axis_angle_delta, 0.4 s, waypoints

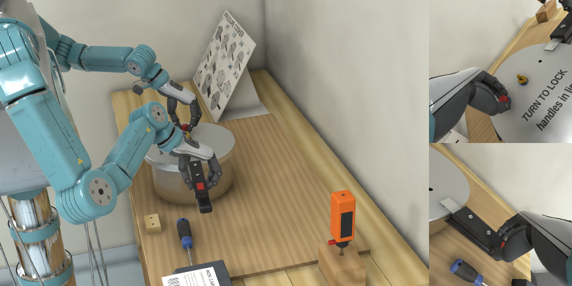R 401 -160 157, 0 0 -100, 98 -18 0, 27, tips 16 24 125, 21 65 125, 5 66 125. L 454 141 167, 0 0 -100, -92 38 0, 15, tips 15 -31 125, 24 -61 126, 7 -62 126. Base. Camera 34 -1503 994, 26 85 -46, 94 -33 -7

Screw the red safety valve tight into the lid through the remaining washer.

right position: 0.0 0.0 0.0; gripper: 1.2; thumb: 0.2 2.1 -0.6; index: -0.1 -1.5 -0.5; middle: 0.0 -0.5 -0.2
left position: -0.1 0.1 -0.1; rotation: 0.03 0.01 -1.00 23.9; gripper: 0.0; thumb: 0.2 -1.1 -0.4; index: -0.1 0.4 -0.2; middle: -0.1 0.4 -0.3
